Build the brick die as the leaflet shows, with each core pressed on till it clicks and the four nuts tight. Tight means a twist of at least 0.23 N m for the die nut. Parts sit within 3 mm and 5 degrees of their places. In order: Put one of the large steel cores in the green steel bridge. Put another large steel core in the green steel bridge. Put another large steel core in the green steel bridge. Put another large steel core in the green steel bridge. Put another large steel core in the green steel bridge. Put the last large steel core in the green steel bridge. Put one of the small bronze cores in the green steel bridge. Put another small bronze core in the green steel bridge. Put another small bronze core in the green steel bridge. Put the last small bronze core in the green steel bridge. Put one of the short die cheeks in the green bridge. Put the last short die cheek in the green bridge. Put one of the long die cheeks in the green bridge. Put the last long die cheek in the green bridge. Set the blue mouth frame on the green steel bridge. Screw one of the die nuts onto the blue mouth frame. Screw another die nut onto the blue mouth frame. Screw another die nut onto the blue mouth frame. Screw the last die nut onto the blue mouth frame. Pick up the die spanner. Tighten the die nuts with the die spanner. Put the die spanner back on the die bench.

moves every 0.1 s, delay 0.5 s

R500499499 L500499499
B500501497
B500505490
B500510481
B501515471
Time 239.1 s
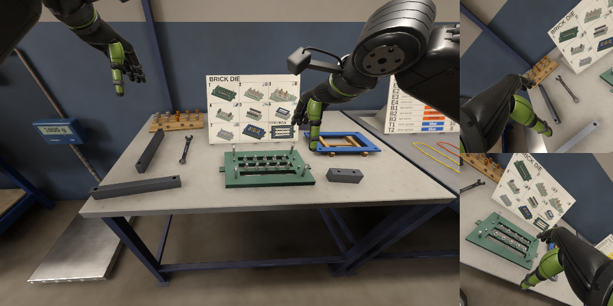C539 R546552340500600500500500600096t515488623i521606624m504606625r487607622l472604602e611534288 L436530363500600500500500400096t515512623i521394624m504394625r487393622l472396602e397526291

B501519462
B501523454
B502528446
B502531439
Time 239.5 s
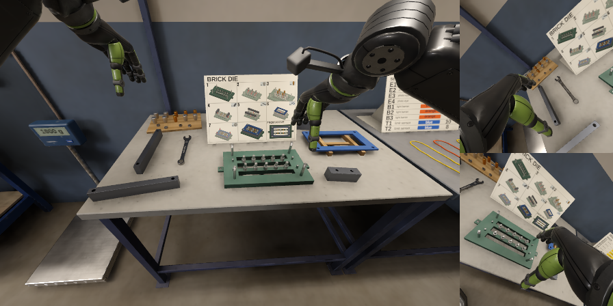C539 R546552340500600499500501600096t515488623i521606624m504606625r487607622l472604602e610534288 L436530363500600500500500400096t515512623i521394624m504394625r487393622l472396602e396526291

B502534433
B503536429
B503538425
B503539423
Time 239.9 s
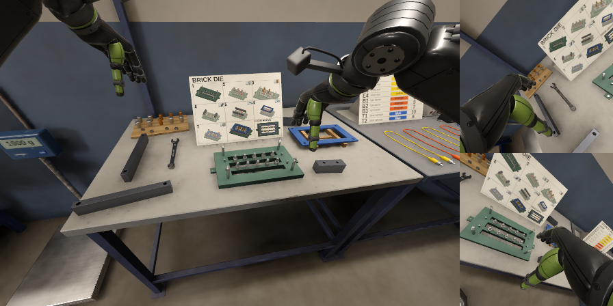C539 R546552340500600500500500600096t515488623i521606624m504606625r487607622l472604602e611534288 L436530364500600500500500400096t515512623i521394624m504394625r487393622l472396602e397526291

B504540421
B504541420
B503540420
B503538424
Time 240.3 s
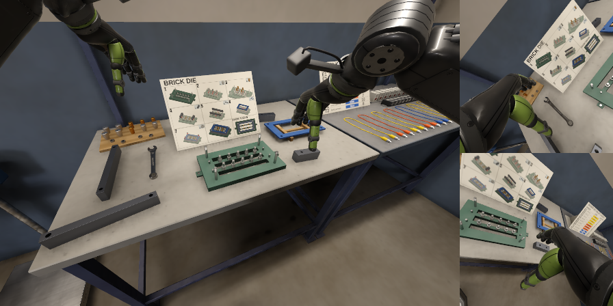C539 R546552340500600500500500600096t515488623i521606624m504606625r487607622l472604602e611534288 L436530364500600500500500400096t515512623i521394624m504394625r487393622l472396602e397526291

B503537427
B503536430
B502533435
B502529442
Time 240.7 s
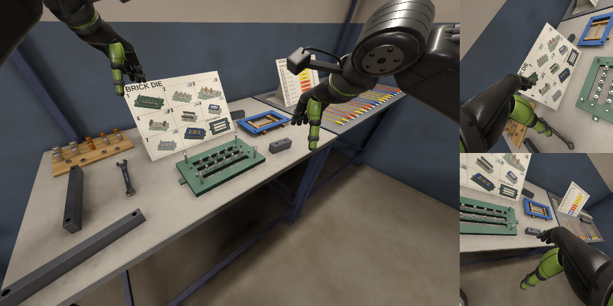C539 R546552340500600499500501600096t515488623i521606624m504606625r487607622l472604602e611534288 L436531364500600499500499400096t515512623i521394624m504394625r487393622l472396602e398526291

B502525449
B501521458
B501518466
B501513475
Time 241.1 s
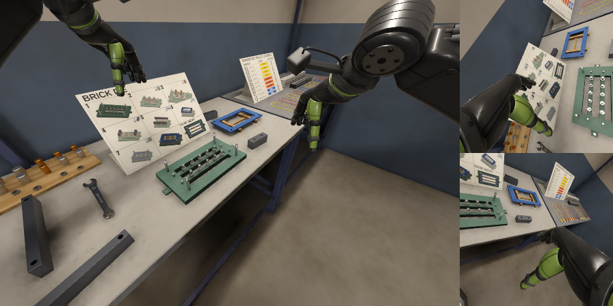C539 R546552340500600500500500600096t515488623i521606624m504606625r487607622l472604602e611534288 L436531364500600499500499400096t515512623i521394624m504394625r487393622l472396602e398526291

B500508485
B500503494
hold
hold
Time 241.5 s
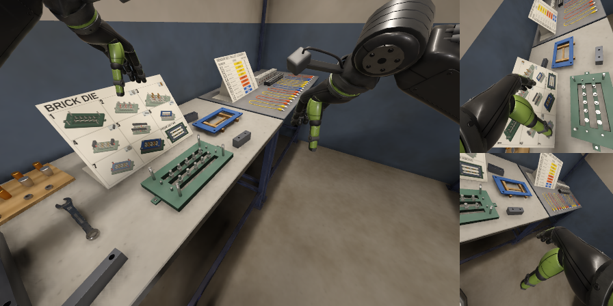C539 R546552340500600500500500600096t515488623i521606624m504606625r487607622l472604602e611534288 L436531364500600499500499400096t515512623i521394624m504394625r487393622l472396602e398526291

hold
hold
hold
hold
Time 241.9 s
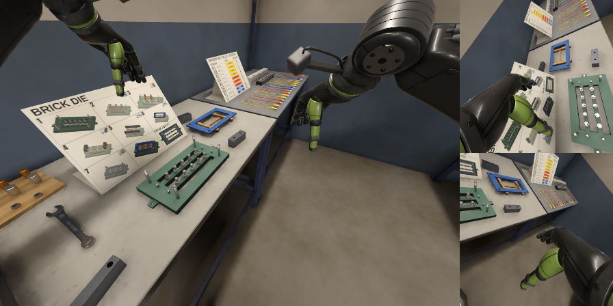C539 R546552340500600500500500600096t515488623i521606624m504606625r487607622l472604602e612534288 L436530363500600500500500400096t515512623i521394624m504394625r487393622l472396602e398526291

Li501500500r500508501l500501501
Li502500500m501500500r500538496l502520507
Li502500500m502500500r502563471l505552498
Lr502553450l507562471
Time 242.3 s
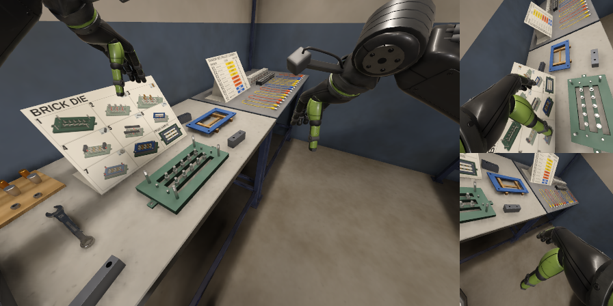C539 R546552340500600500500500600096t515488623i521606624m504606625r487607622l472604602e611534288 L436530363500600500500500400096t515512623i521394624m504394625r487393622l472396602e397526291

Lr502526452l505540452
Lr501504474l502513463
Ll500500483
Lr500499497
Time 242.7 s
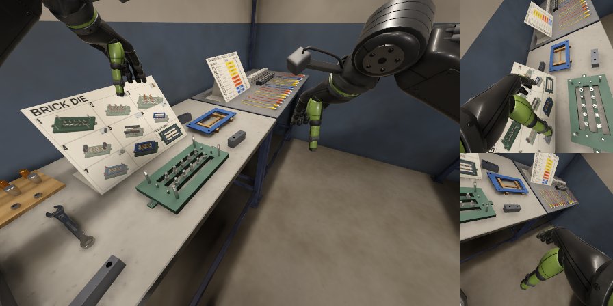C539 R546552340500600500500500600096t515488623i521606624m504606625r487607622l472604602e611534288 L436530363500600500500500400096t515512623i523395624m505394625r487435615l474421609e397526291

L497501494t500489501i501515501m500512500r500500498l500499497
L490504485t500488501
L480509472t500486501i500512500m500512500
L471515459t500488500i500511500m500512500
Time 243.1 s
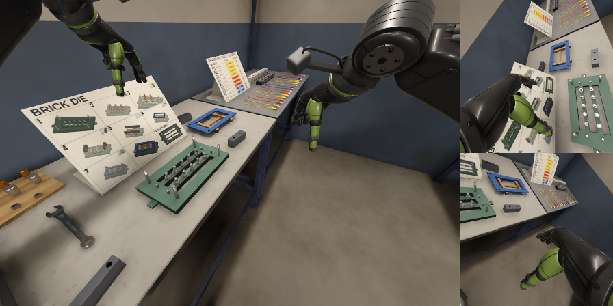C539 R546552340500600500500500600096t515488623i521606624m504606625r487607622l472604602e611534288 L436530363500600500500500400096t515512623i523394624m506394625r490460568l478462562e397526291

L464519450t500488500i500512500m500512500l501500500
L462520447t500488500i500512500m500512500
L462520447500499500500t500489500i500505500m500512500
L462520447t500491500i500505500m500505500
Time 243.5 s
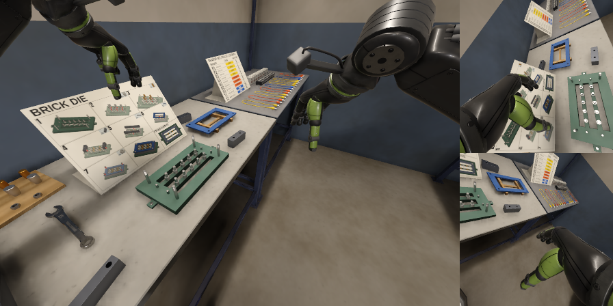C539 R546552340500600499500501600096t515488623i521606624m504606625r487607622l472604602e611534287 L431533357500600500500500400077t515500624i524410625m506406625r490460566l478461559e391529286

L462521447t500498500m500505500
L461521448t500498500i500503500
L455523459499500499500t500494499i499504499m500505499r500500499
L448525476t500498500i500501500m500501500r500499500
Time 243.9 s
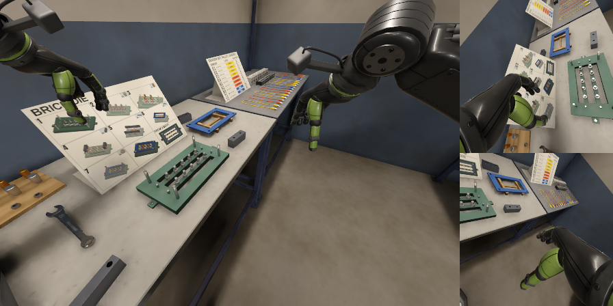C539 R546552340500600500500500600096t515488623i521606624m504606625r487607622l472604602e611534288 L415542335500600501501501400048t515485625i524423625m506421625r490460566l479461559e375540267

L444525497499499500500r500500501
L444523518r500500501
L447522531
L447522537
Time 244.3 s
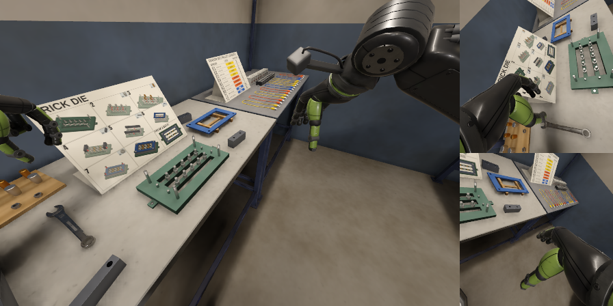C538 R546552340500600500500500600096t515488623i521606624m504606625r487607622l472604602e611534288 L397552315500600501501501400039t515480624i524427625m506426625r490460566l479461559e367551240

L448521537501499501500
L448520536
L449522536
L451525536e507494541
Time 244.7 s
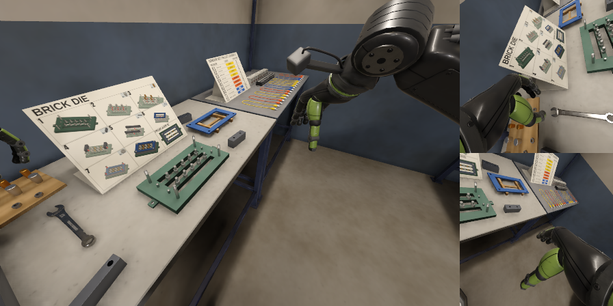C538 R546552340500600500500500600096t515488623i521606624m504606625r487607622l472604602e612534288 L373563320501600500502500400038t515480625i524426625m506427625r490460566l479461559e367554232

L458531531e508495538
L471535522501499502500
L484535512
L495527505
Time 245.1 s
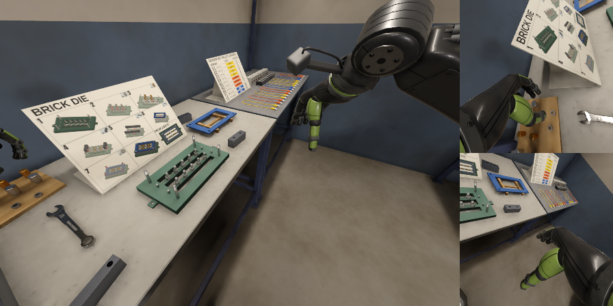C539 R546552340500600500500500600096t515488623i521606624m504606625r487607622l472604602e612534288 L350573335501600500503500400038t515480625i524426625m506426625r490460566l479461559e367552245

L501515502
L502505500
hold
hold
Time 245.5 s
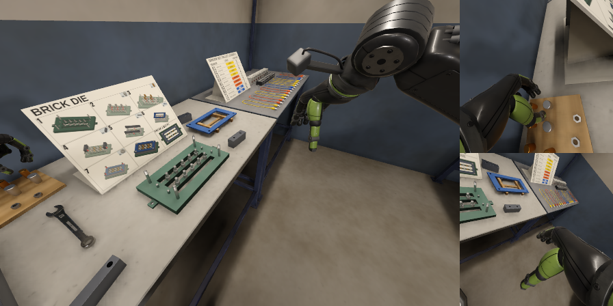C539 R546552340500600499500501600096t515488623i521606624m504606625r487607622l472604602e612534288 L335588345501600500503500400038t515480625i524426625m506426625r490460566l479461559e370552257

hold
hold
L502497500
hold
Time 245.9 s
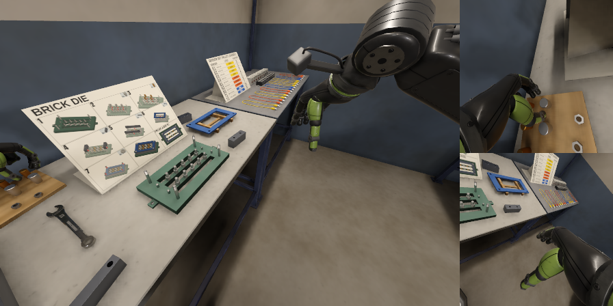C539 R546552340500600500500500600096t515488623i521606624m504606625r487607622l472604602e612534288 L335593346500600500503500400038t515480625i524426625m506426625r490460566l479461559e370554257

L502497499
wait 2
L503504499
L504509500
L503511500
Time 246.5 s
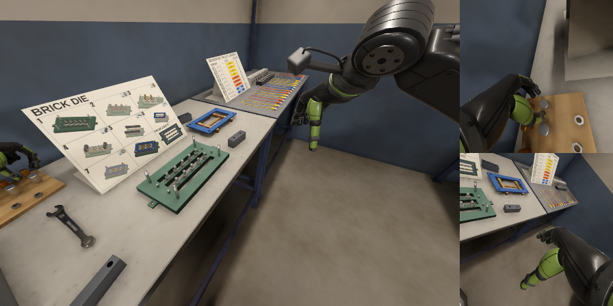C539 R546552340500600499500501600096t515488623i521606624m504606625r487607622l472604602e612534288 L335592346500600500503500400038t515480625i524426625m506426625r490460566l479461559e370554257

L501510499
L501507498
L501504499
hold
hold
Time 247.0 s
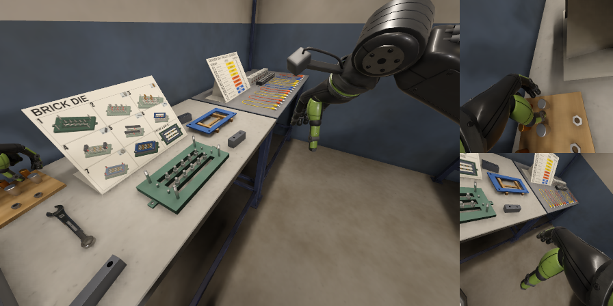C539 R546552340500600500500500600096t515488623i521606624m504606625r487607622l472604602e612534288 L336595346500600500503500400038t515480625i524426625m506426625r490460566l479461559e370555256

hold
hold
hold
L501499498
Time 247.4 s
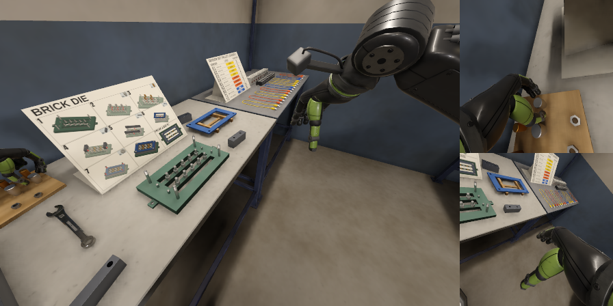C539 R546552340500600500500500600096t515488623i521606624m504606625r487607622l472604602e612534288 L336599346500600501503501400038t515480625i524426625m506426625r490460566l479461559e370555256

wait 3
L500498499t500494500i500505500m500505500
hold
Li500506500m500505500
Lt500495500i500506500m500505500
Lt500496500i500506500m501505500
Lt500495500i500506500m501505500
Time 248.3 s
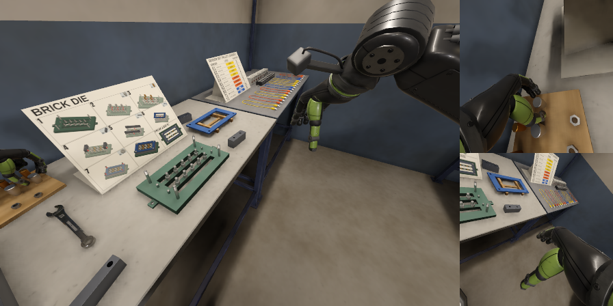C539 R546552340500600500500500600096t515488623i521606624m504606625r487607622l472604602e612534288 L336599346500600501503500400038t515480625i524427625m506427625r490460566l479461559e370555255

Lt499500500m500505500
Li500501500m500506500
Lt501492498i499505499m500503499r500500499
Lt502483495i499507497m500504497r500500497l500500497
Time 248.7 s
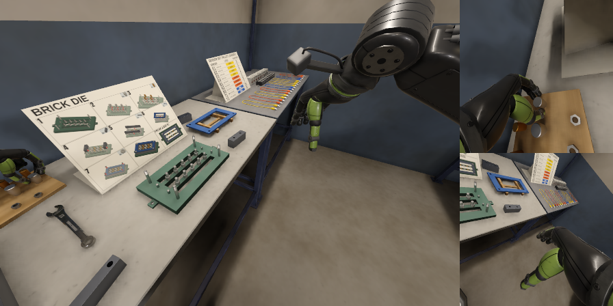C539 R546552340500600500500500600096t515488623i521606624m504606625r487607622l472604602e612534288 L336599346500600501503500400023t515473625i524435626m506434625r490460566l479461559e370555255

Lt502482495m499504497
Li499508497m499506497r500500497
L502496499i498509498r500500497l501499498
L502494499r500500497l501499498
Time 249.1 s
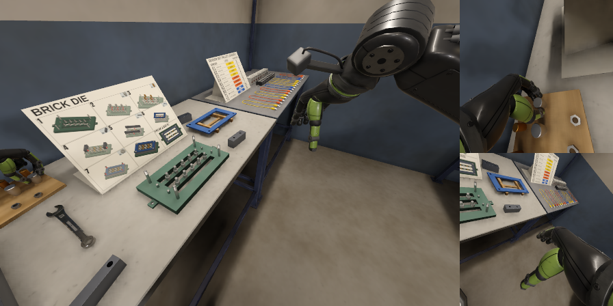C539 R546552340500600499500501600096t515488623i521606624m504606625r487607622l472604602e612534288 L336599346500600501503501400020t515473625i524437626m507438626r490460566l479461559e370555255

L501487499r500500497l501499498
L501477499r500500497l500500498
L501463499500500499500
L501448499t502483495i498510496m500508497r500499497l500500498
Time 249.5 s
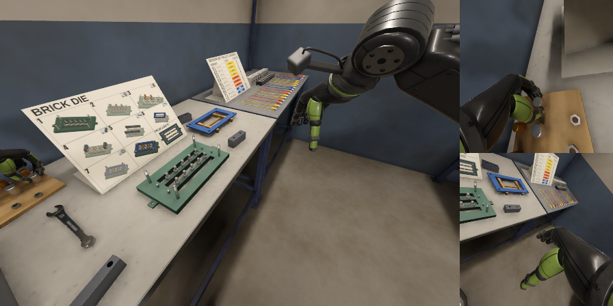C539 R546552340500600500500500600096t515488623i521606624m504606625r487607622l472604602e612534288 L336599346500600500503500400017t515470624i525437625m506438625r490460563l479461557e370555255

L504438499t502481494i498511496l500499498
L507435496t503479493i498512496m500509496e507476514
L517441489r499499499l500499499e502480501
L531454479
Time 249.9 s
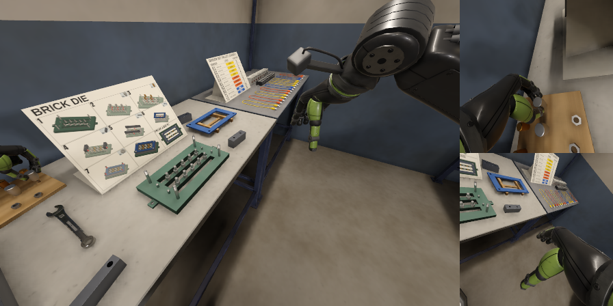C539 R546552340500600499500501600096t515488623i521606624m504606625r487607622l472604602e612534288 L336592346500600500503500400017t515470624i524437626m506438625r490460559l479460554e370553257

L542469471r500499499
L549485467
L553494465
L555499464499501499500r500499499
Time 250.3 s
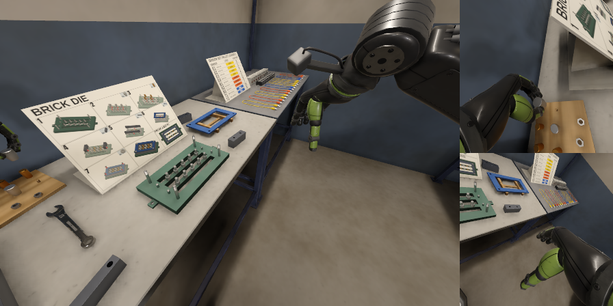C539 R546552340500600499500501600096t515488623i521606624m504606625r487607622l472604602e612534288 L338566345501600501503501400017t515470624i524438626m506438625r490459557l478459552e372545260

L558499463
L558499463500501499500
L557498463
L557499464
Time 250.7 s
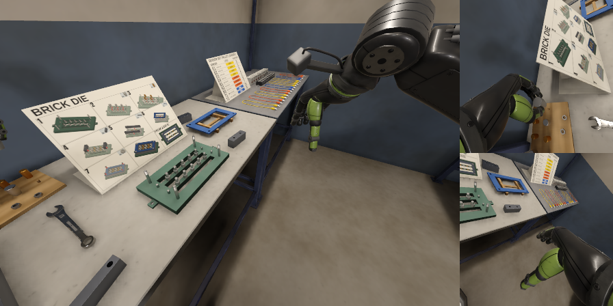C539 R546552340500600500500500600096t515488623i521606624m504606625r487607622l472604602e612534288 L356555332500600501504501400017t515470624i524438626m506438625r490458556l478458551e368549245

L557499464
L558499463499501499500
L560499469
L563499484
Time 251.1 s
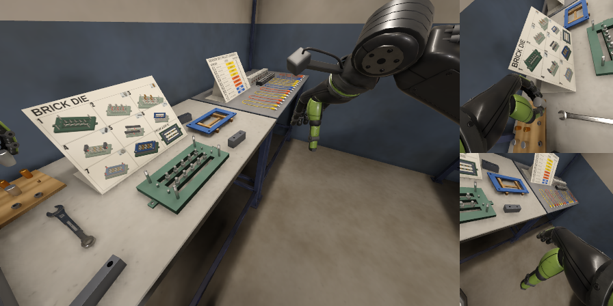C539 R546552340500600499500501600096t515488623i521606624m504606625r487607622l472604602e612534288 L381555317499600501503501400017t515470624i524438626m506438625r490457556l478458551e367554233

L561499504
L552500530e509472557
L542500549e513472555
L536499557499501499500
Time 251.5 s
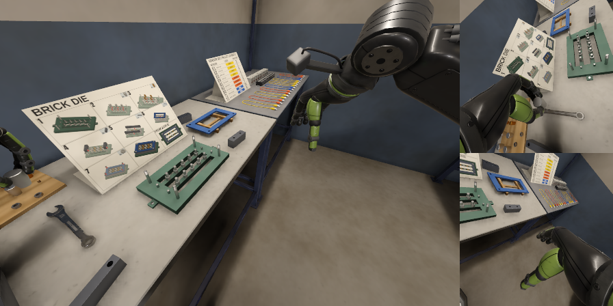C538 R546552340500600499500501600096t515488623i521606624m504606625r487607622l472604602e611534288 L405555301499600501503501400017t515470624i524438626m506438625r490457556l478458551e367554232

L532500558
L531500559
L531499558
L532500558
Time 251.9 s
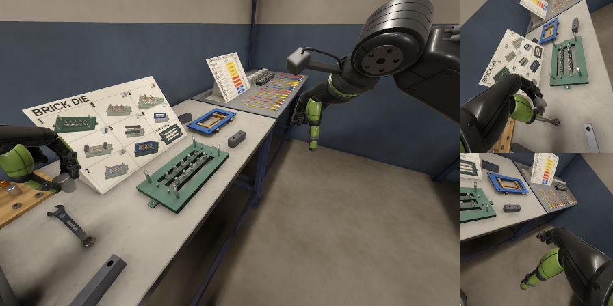C538 R546552340500600500500500600096t515488623i521606624m504606625r487607622l472604602e611534288 L428555307500600501503501400017t515470624i524438626m506438625r490457556l478458551e370542255

L531500558e535491540
L531500559e538491537
L530501557
L529507556
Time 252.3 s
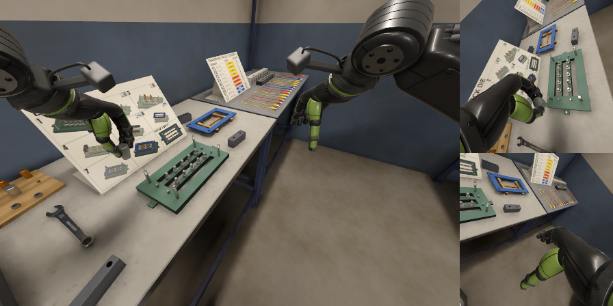C539 R546552340500600500500500600096t515488623i521606624m504606625r487607622l472604602e611534288 L441555333500600499502499400017t515470624i524438626m506438625r490457556l478458551e382536277

L526518552501501500500
L519537539
L512551524e511523512
L504554511502500500500e500525506
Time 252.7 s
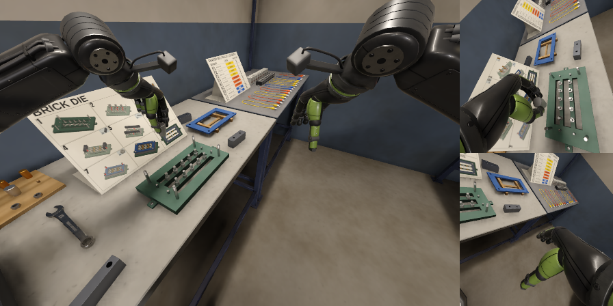C539 R546552340500600500500500600096t515488623i521606624m504606625r487607622l472604602e611534288 L455555358500600499502499400017t515470624i524438626m506438625r490457556l478458551e398533294

L500547502e495522502
L498534499
L499520499
L500509499
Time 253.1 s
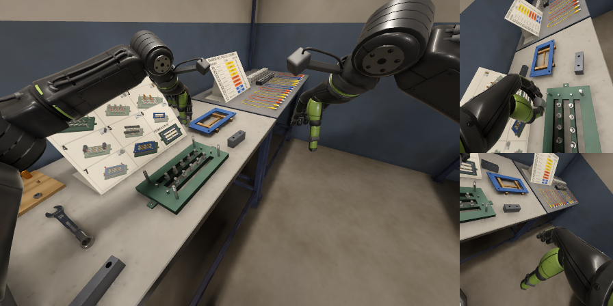C539 R546553340500600499500501600096t515488623i521606624m504606625r487607622l472604602e611534287 L465567378500600499501499400017t515470624i524438626m506438625r490457556l478458551e410538304

hold
hold
hold
hold
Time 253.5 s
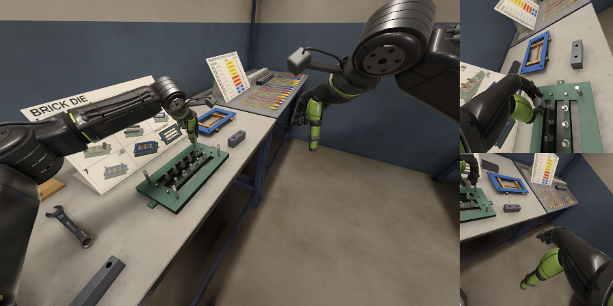C539 R546552340500600500500500600096t515488623i521606624m504606625r487607622l472604602e611534287 L466585380500600500501500400017t515470624i524438626m506438625r490457556l478458551e409546304

L499498499
L498498499
hold
L499499499i498513496m500508497
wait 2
L499502499500500498500
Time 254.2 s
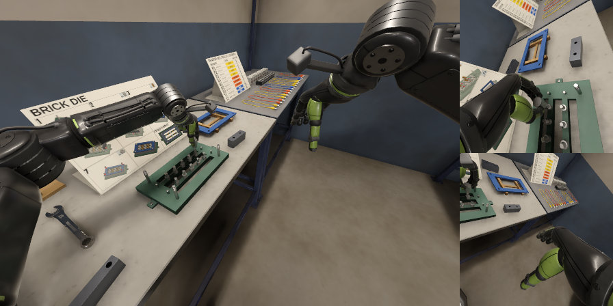C539 R546552340500600500500500600096t515488623i521606624m504606625r487607622l472604602e611534287 L466586380500600500501500400017t515470624i524438626m506438625r490457556l478458551e408546304

L499505498501500497500
L499507498501500498500
L500507499
L500508499
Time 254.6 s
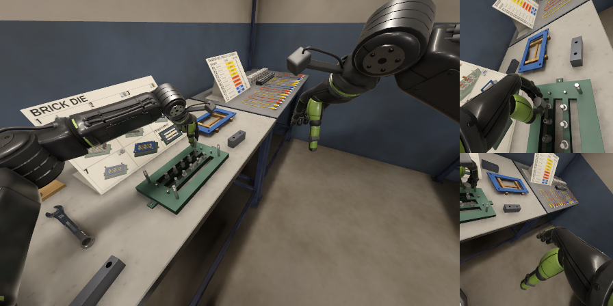C539 R546552340500600499500501600096t515488623i521606624m504606625r487607622l472604602e611534287 L465586380500600500501500400017t515470624i525438626m506438625r490457556l478458551e408546304

L500509499
L500510499
L499509499
L499508499
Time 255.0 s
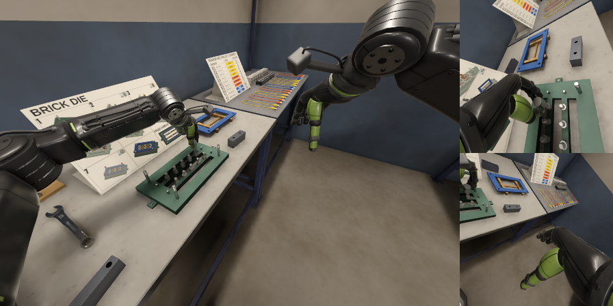C539 R546552340500600500500500600096t515488623i521606624m504606625r487607622l472604602e611534287 L465589380503600501501501400017t515470624i525438626m506438625r490457556l478458551e407549303

L500510499
L499511499
L499510499
L499506499
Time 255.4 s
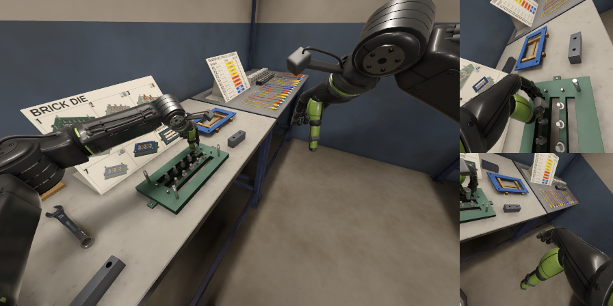C539 R546552340500600500500500600096t515488623i521606624m504606625r487607622l472604602e611534287 L465593380503600501501501400017t515470624i525438626m506438625r490457556l478458551e406551303

L499501498
L500499498
L500497498
hold
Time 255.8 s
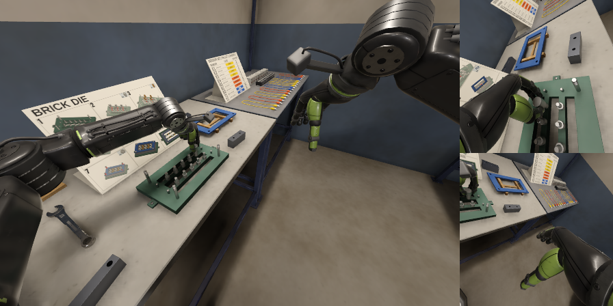C538 R546552340500600500500500600096t515488623i521606624m504606625r487607622l472604602e611534288 L465594381504600502501502400016t515470624i525438626m506438625r490457556l478458551e406551304

Li497513495
hold
hold
Lt502490497i498507498m500504498
